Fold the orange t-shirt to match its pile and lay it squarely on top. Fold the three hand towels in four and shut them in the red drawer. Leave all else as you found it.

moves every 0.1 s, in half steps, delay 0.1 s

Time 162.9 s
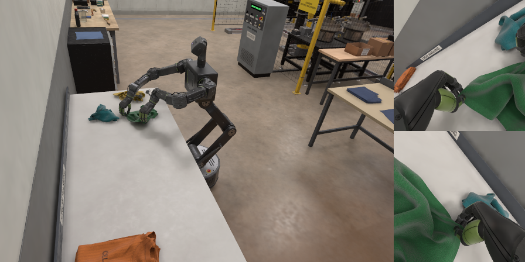C535 R381791705502600503432503426004t517542621i521560624m504561624r487558622l472560609e424740794 L422776667494600493570509571001t518457622i522440626m504442625r488446622l472445609e487709630

R506508508503502497500i500490497m501495499r500499500l501499500
hold
Ri500489497r500499500
Rt500513495r500499500l500499500
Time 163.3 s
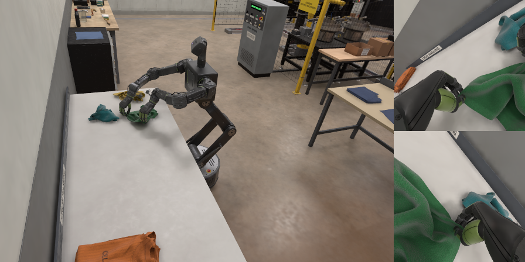C535 R382791706503600503432504427004t517541621i521560625m504561624r487557622l472559609e424740794 L422776667494600493570509571001t518457622i522440626m504442625r488446622l472445609e487709630

Rm500495498
Rt500514495i499489496r500499500l500499500
hold
hold
Rt500514494m500494498r500499500l500499500
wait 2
R505502507502500499500
R505494507500502500500 L501496502
R504482505i500488496 L501492502
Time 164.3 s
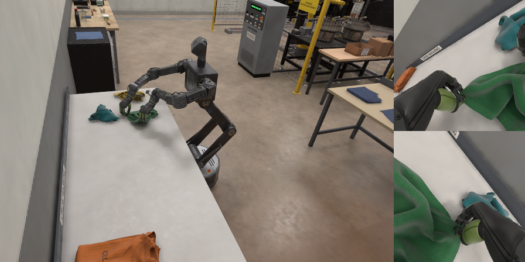C535 R382791706503600503432505427003t517541622i521559625m504560625r487555622l473557609e423740795 L422776667494600493570509571001t518457622i522440626m504442625r488446622l472445609e487710630

R505470502499502503500 L503490501
R505464502497504503500t500515494e494482507 L503492501
R506464504497504503500 L503492501
R506466504499504503500m501494498r500499500 L503492501
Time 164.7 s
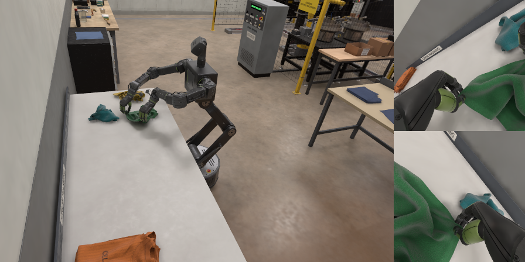C535 R383786706502600502430503428003t518541622i521559625m504560625r487555622l473557609e423738796 L422774667494600493570509571001t518457622i522440626m504442625r488446622l472445609e488709629

R505466502498504501500l500499500 L503492501
R503472501498502501500i499487496 L501494502
R503480501 L501494502
R503488501
